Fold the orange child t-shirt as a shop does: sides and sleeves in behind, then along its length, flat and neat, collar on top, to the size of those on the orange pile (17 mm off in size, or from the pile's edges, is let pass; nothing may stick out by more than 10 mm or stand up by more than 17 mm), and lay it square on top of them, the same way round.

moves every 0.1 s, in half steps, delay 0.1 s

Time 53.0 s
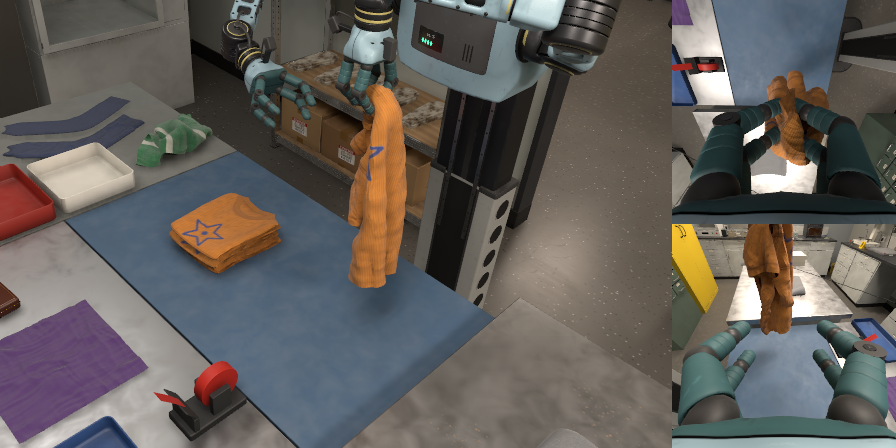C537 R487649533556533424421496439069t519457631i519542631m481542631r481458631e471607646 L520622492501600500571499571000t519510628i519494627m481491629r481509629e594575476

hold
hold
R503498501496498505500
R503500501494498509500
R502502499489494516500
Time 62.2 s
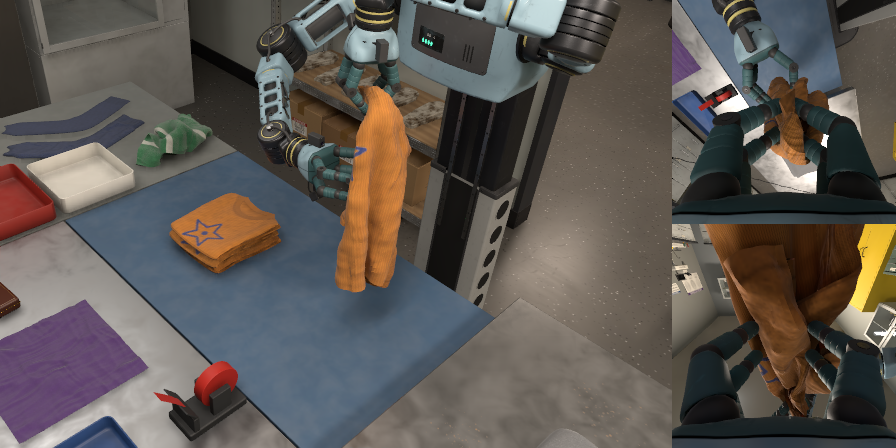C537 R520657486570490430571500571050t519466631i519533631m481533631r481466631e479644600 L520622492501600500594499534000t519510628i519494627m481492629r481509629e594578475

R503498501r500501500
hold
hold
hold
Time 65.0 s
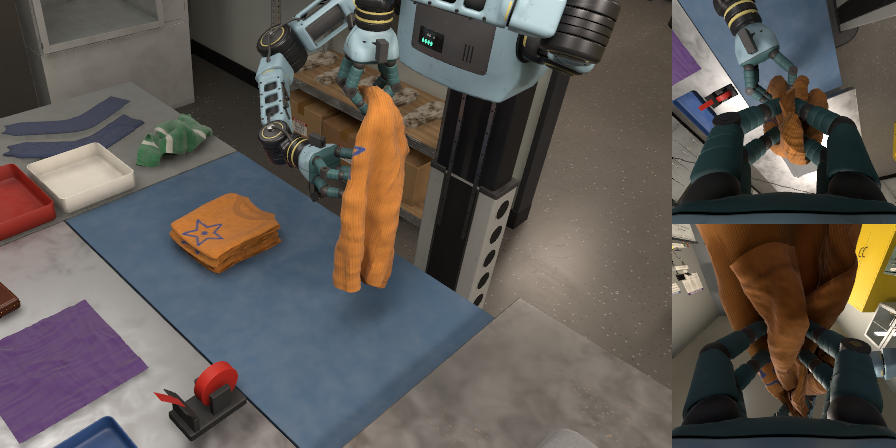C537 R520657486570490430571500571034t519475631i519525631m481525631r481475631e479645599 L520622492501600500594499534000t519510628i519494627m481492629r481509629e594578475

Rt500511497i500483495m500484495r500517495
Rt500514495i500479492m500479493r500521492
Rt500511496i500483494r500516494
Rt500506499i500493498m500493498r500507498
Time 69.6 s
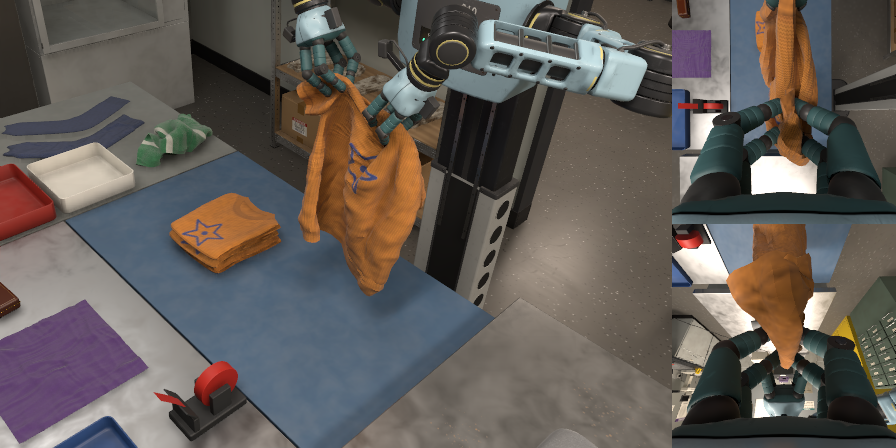C537 R508620504536585463571500570000t518490629i519506627m481509629r481492629e479567601 L528630484466587535572500570000t519510628i519494627m481492629r481509629e622593466

R499494506
R499496506500500500500
hold
hold
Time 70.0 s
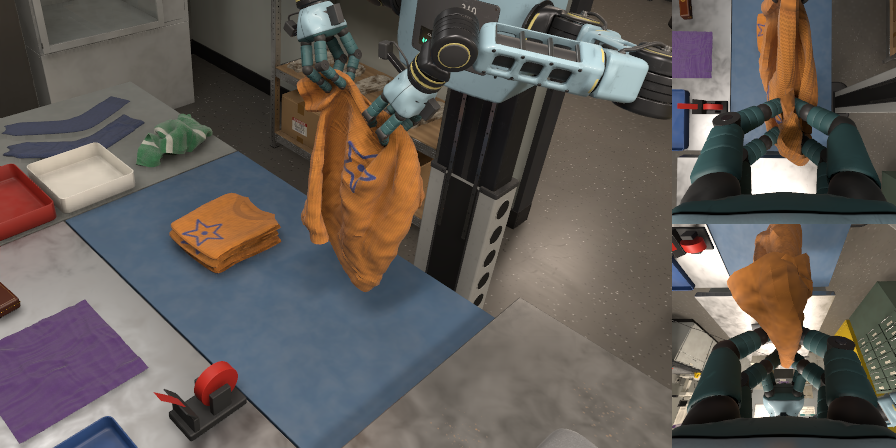C537 R508619505535587464571500570000t518490629i519506627m481509629r481492629e480566601 L527630484465587535571500570000t519510628i519494627m481492629r481509629e623593466

hold
hold
hold
hold
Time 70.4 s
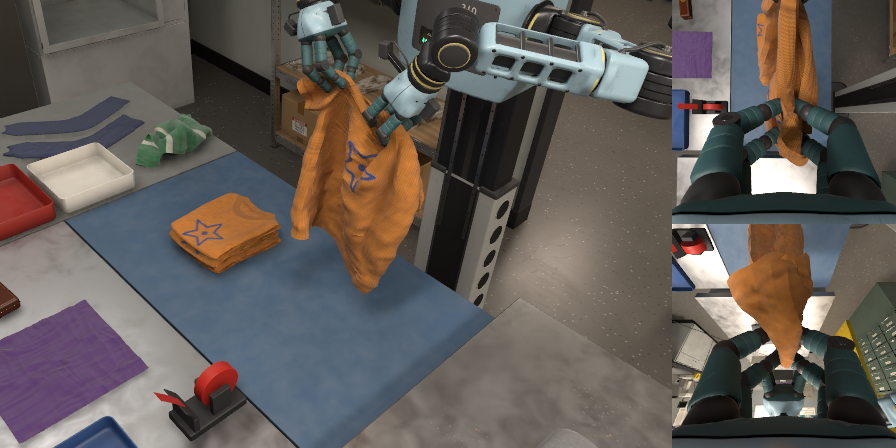C537 R508619505534587465571500570000t518490629i519506627m481509629r481492629e480566600 L527630484465587535571500570000t519510628i519494627m481492629r481509629e623593466

hold
hold
hold
hold
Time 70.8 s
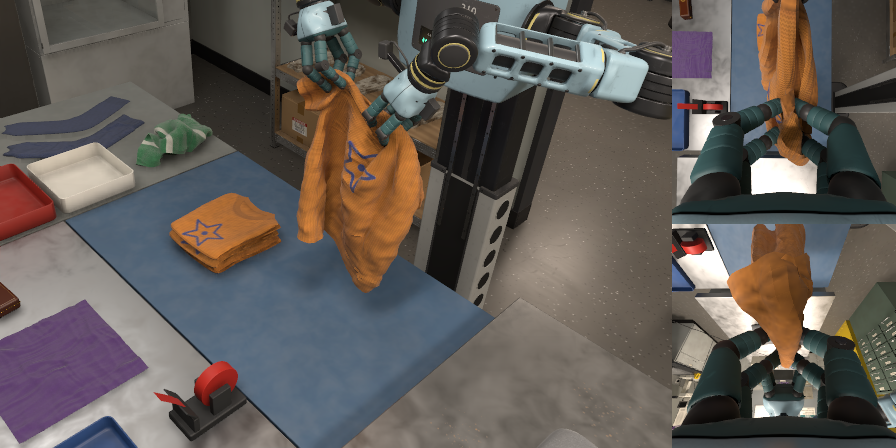C537 R508619505534587465571500570000t518490629i519506627m481509629r481492629e480566600 L527630484465587535571500570000t519510628i519494627m481492629r481509629e623593466

hold
hold
hold
Lm500534475
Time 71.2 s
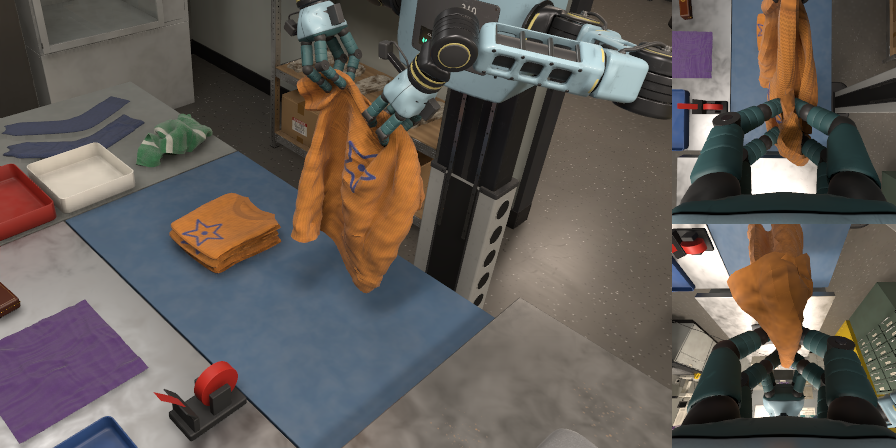C537 R508619505534587465571500570000t518490629i519506627m481509629r481492629e480566600 L527630484465587535571500570000t519510628i519494627m481492629r481509629e623593466

Lt500477487i500530478m500533475r500466475
Lt500478487m500533476r500467476
Lt500483492i500523486m500525484r500474484
Lt500497499i500504499m500507497r500492497
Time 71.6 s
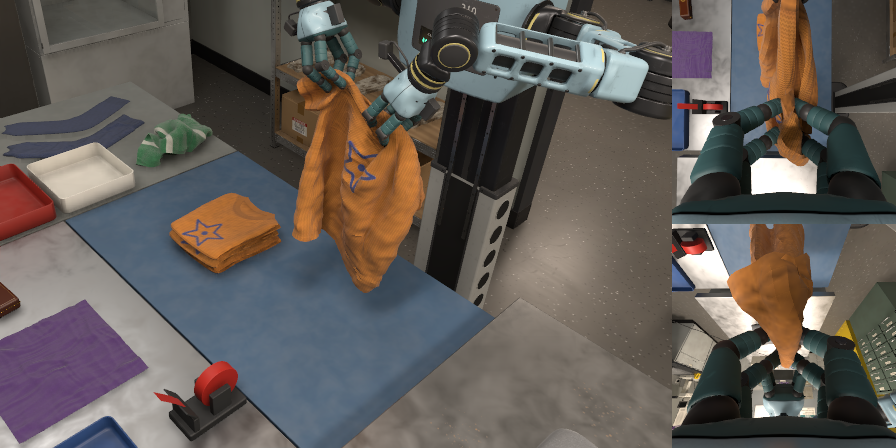C537 R508619505534587465571500570000t518490629i519506627m481509629r481492629e480566600 L527630484465587535571500570000t519510628i519494627m481492629r481509629e623593466

Lt500506502i500490503m500492502r500507502
Lt500508503i500488504m500490503r500509502
Lt500509503i500486504m500489503r500510502
Lt500504501i500493502m500494501r500506501
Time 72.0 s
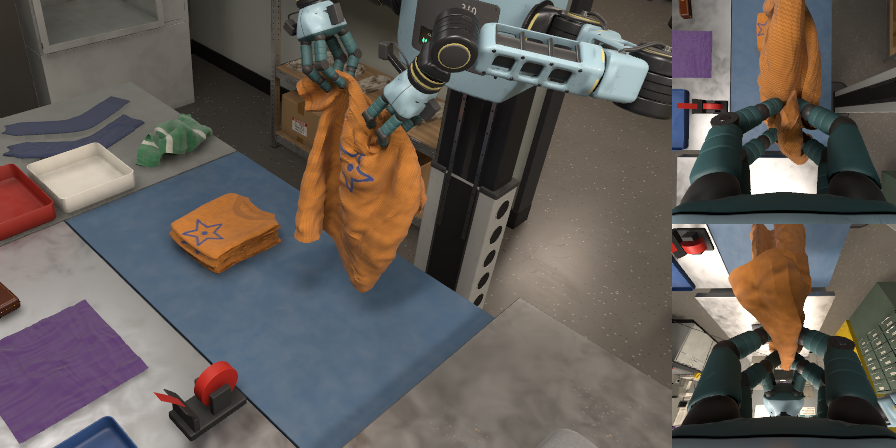C537 R508619505535587464571500570000t518490629i519506627m481509629r481492629e480566601 L528630484465587535571500570009t519514630i519488629m481487630r481513630e623593466

Lm500498500r500502500
Lt500502500i500498500m500497500r500503500
Li500498500r500502500
hold
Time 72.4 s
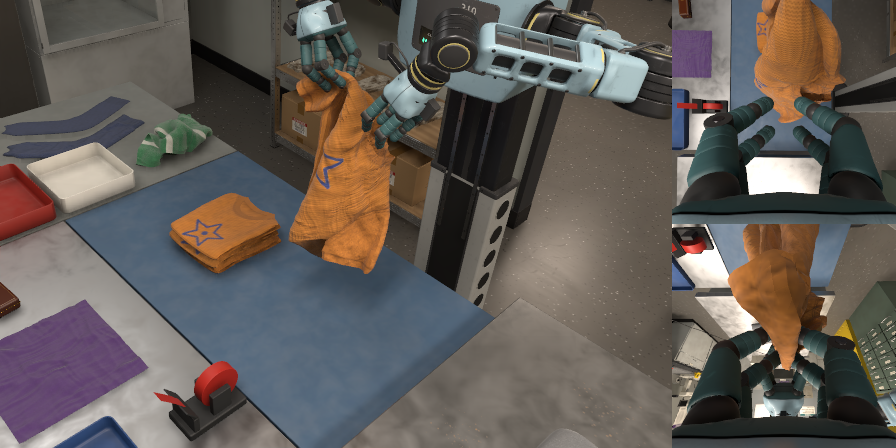C537 R508619505535587464571500570000t518490629i519506627m481509629r481492629e479566601 L528630484465587535571500570021t519518631i519481631m481482631r481519631e623593466

Lt500501500
Lt500504500i500496500m500497500r500504500
Lm500497500
Lr500503500
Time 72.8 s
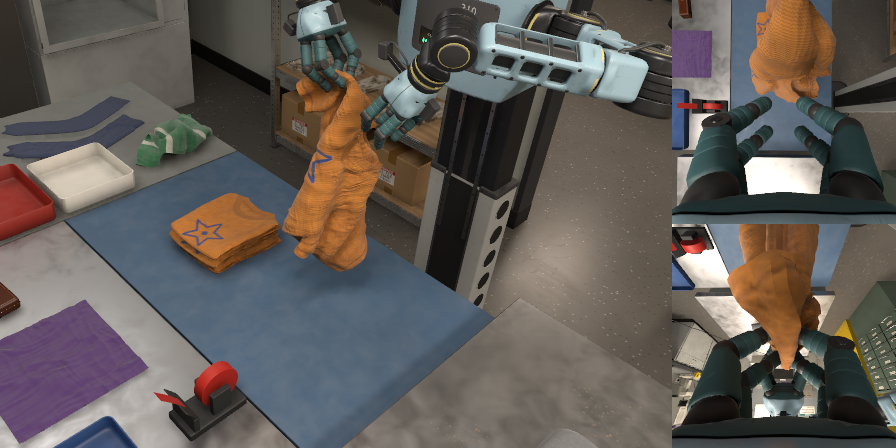C537 R508619505535587464571500570000t518490629i519506627m481509629r481492629e479566601 L528630484465587535571500570026t519521631i519479631m481479631r481521631e623593466

hold
Lt500503500i500496500m500496500r500503500
Li500497500r500503500
hold
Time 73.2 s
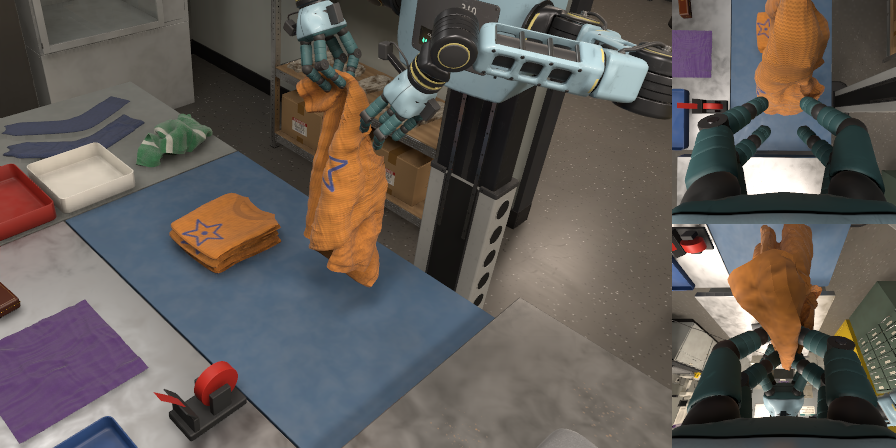C537 R508619505535587464571500570000t518490629i519506627m481509629r481492629e479566601 L528630484465587535571500570032t519524632i519476631m481476631r481524631e623593466

hold
Lt500504500i500496500m500496500r500504500
hold
hold
